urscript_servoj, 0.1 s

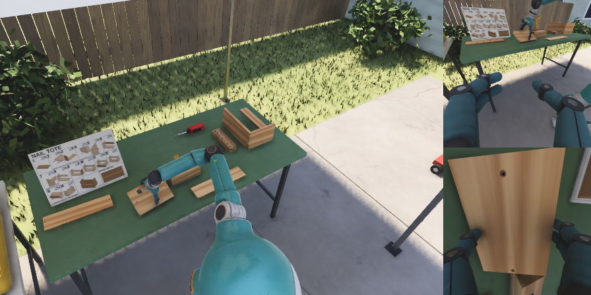R joints 60 97 -53 105 66 -66 81, 499 -521 63, 30 -31 -90, 64 -64 43, 115, tips 0 -70 145, 12 62 147, -12 62 147. L joints 33 66 -18 95 139 -60 1, 473 210 94, 13 -96 -26, -99 -13 -4, 50, tips 0 34 146, 12 -33 146, -12 -33 146. Torso joints 420. Base. Camera 94 464 1359, 3 -73 -68, -100 -8 5
servoj([1.0406, 1.6926, -0.9279, 1.8360, 1.1597, -1.1485, 1.4144]) # right
rq_move(21) # right
set_thumb([0.000, -0.070, 0.145]) # right
set_index([0.012, 0.062, 0.147]) # right
set_middle([-0.012, 0.062, 0.147]) # right
servoj([0.5747, 1.1469, -0.3152, 1.6566, 2.4334, -1.0549, 0.0226]) # left
rq_move(154) # left
set_thumb([0.000, 0.034, 0.146]) # left
set_index([0.012, -0.033, 0.146]) # left
set_middle([-0.012, -0.033, 0.146]) # left
set_torso([0.420])
set_base([0.000, 0.000, 0.0000])

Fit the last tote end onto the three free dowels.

servoj([0.9961, 1.7112, -0.9419, 1.9912, 0.8978, -1.1723, 1.6461]) # right
rq_move(53) # right
set_thumb([0.000, -0.054, 0.148]) # right
set_index([0.012, 0.052, 0.149]) # right
set_middle([-0.012, 0.052, 0.148]) # right
servoj([0.5787, 1.1467, -0.3173, 1.6556, 2.4319, -1.0543, 0.0253]) # left
set_index([0.012, -0.034, 0.146]) # left
